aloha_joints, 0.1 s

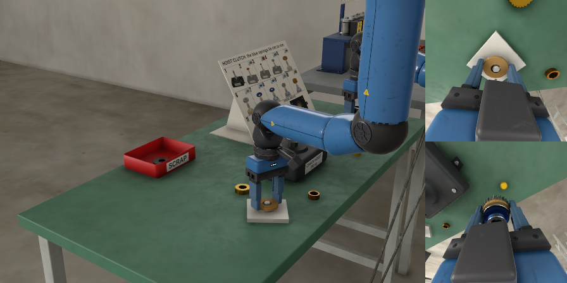R joints -3 11 88 0 -100 2, 507 -196 131, 0 0 -100, 1 -100 0, 57. L joints 3 -8 92 0 -85 -3, 381 229 33, 0 0 -100, 0 -100 0, 55. Torso joints 842. Base. Camera -528 917 650, 80 -47 -37, -51 -86 -1
[0.045, -0.132, 1.614, 0.001, -1.486, -0.048, 0.58, -0.046, 0.199, 1.539, -0.001, -1.737, 0.039, 0.61, 0.842, 0.000, 0.000, 0.000]

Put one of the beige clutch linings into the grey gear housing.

[0.042, -0.140, 1.673, 0.001, -1.537, -0.045, 0.48, -0.046, 0.198, 1.545, -0.001, -1.742, 0.039, 0.51, 0.842, 0.000, 0.000, 0.000]
